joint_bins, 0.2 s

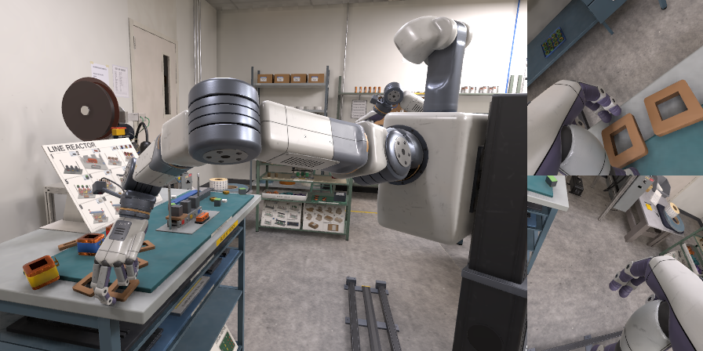R joints 100 81 -68 118 84 -88 37, 468 -368 1125, 0 -1 -100, 100 0 0, 66, tips 15 6 125, 24 87 126, 6 87 126, -9 40 66, -21 39 60. L joints -18 103 -3 95 80 -83 134, 391 616 882, 13 -16 -98, 54 -82 20, 63, tips 15 -8 124, 24 -86 125, 6 -86 125, -9 -40 66, -22 -39 59. Torso joints 649. Base. Camera -257 814 1223, 73 -66 -18, -66 -75 2

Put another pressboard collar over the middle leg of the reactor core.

128 128 128 128 128 128 128 176 128 128 128 128 128 128 128 128 128 128 128 128 128 128 128 128 128 128 128 128 128 128 156 128 124 128 128 132 128 128 131 128 128 128 128 128 128 128 128 128 128 128
